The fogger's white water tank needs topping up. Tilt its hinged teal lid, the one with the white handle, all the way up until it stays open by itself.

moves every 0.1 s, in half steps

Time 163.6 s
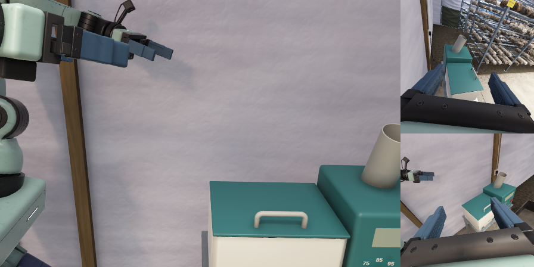C520 R466517368556526579582497443094e362496344 L478531483589528463465490407094e357494485

hold
L503504498
L510512493500500503500
L522530482500498507500
L537548469501496512500
L554566452502494516500
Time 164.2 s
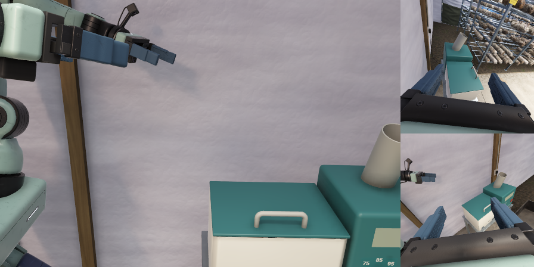C520 R466517368556526579582496443094e362496344 L481535481588531464466489407094e360494486

L568580437499492520500
L577588426500490524500
L581588421501490526500
L582586415502490528500
L582582412502490528500
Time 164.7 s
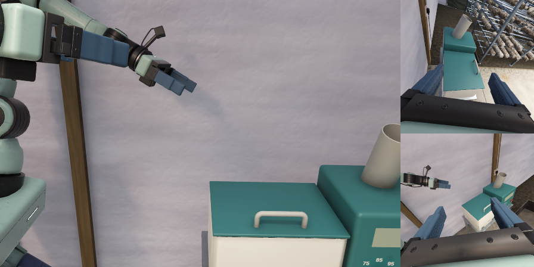C520 R466517368556526579582496443094e362496344 L497553466584546470474484405094e381493490

L584580411504490527500
L586578410504490527500
L587578411504490527500
L587578411504490529500
L585580413505490531500
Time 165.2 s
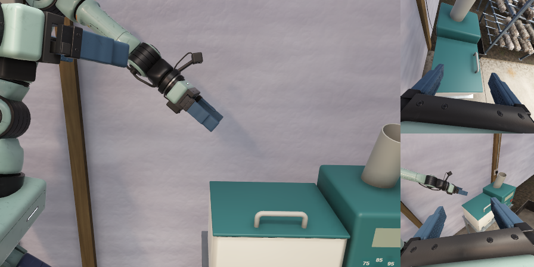C520 R466517368556526579582496443094e362496344 L515569448575562477484483403094e409499487

L585582415505492531500
L583586419506492530500
L580590426506490530500
L573588436505490528500
L563580448506492525500
